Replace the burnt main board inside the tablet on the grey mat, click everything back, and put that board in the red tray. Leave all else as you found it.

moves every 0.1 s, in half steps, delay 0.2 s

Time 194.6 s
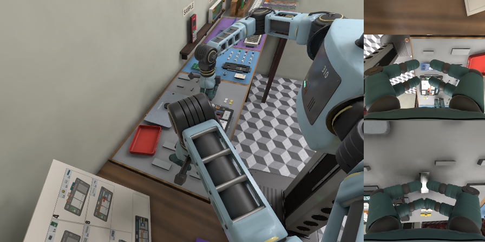C547 R524642425512599501541494591006t519489609i519511610m481506607r481494607e579575467 L501609317506599512409500542015t519516609i519484609m481484609r481515609e532566243

Rt500496500i500504500m500503500r500497500
Rt500495500i500505500m500504500r500495500
Rt500497500m500507500r500494500
Rm500506501r500494501
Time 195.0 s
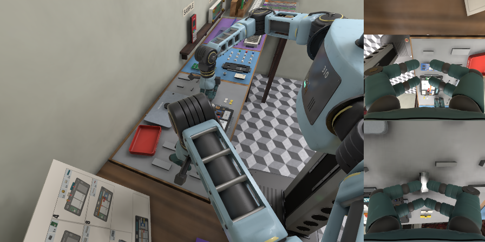C547 R524643425512599501541494591010t519487609i519513610m481508608r481492607e579575467 L501609317506599512409500542015t519516609i519484609m481484609r481515609e532566243

Rm500505501
Rr500497501
hold
Rr500499501
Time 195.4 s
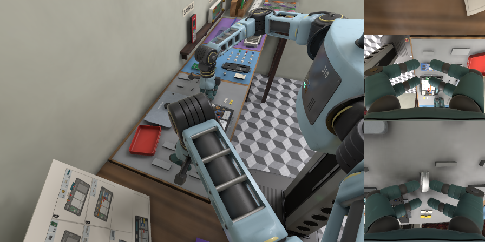C547 R524643425512599501541494591015t519485609i519516609m481515608r481485608e579575467 L501609317506599512409500542015t519516609i519484609m481484609r481515609e532566243

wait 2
R502490500
R502482498500504502500t500504500i500495500m500496501r500504500
R501474494500518502500t500502499i500497498m500498499r500503499
R502472488500536502500t500504500i500496499m500497500r500504500e500486502
R502470476500558502500t500501500i500498499m500498499r500502499
